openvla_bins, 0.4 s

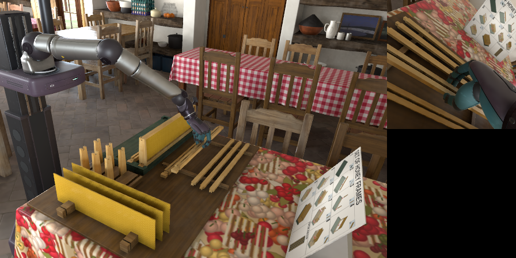R 34 67 1382, -5 89 45, 88 26 -41, 20, tips 15 30 124, 23 65 125, 6 66 125, -10 42 56, -22 42 51. Base. Camera 1526, 5 -89 -45

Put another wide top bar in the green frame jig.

117 107 120 128 128 128 14 128 128 128 128 128 128 128 128 128 128 128 128 128 128 128 128 128 128
